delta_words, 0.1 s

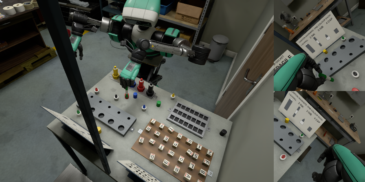R -318 577 745, 0 100 0, -43 0 -90, 17, tips 15 24 124, 15 69 125, 6 43 74, -10 40 66, -22 39 60. L -33 594 569, 0 100 -1, 58 1 81, 0, tips 15 -37 124, 16 -60 125, 7 -44 64, -10 -41 57, -22 -41 52. Base. Camera 1639, 2 75 67, 100 -3 0

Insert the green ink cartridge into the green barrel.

R right 0 open 1t500500500i500500500m500500500r500500500l500500500 L left 7 up 10 away 53 tipaway 0 open 1t501490496i502510497m500500499r500500500l500500500 B500500500
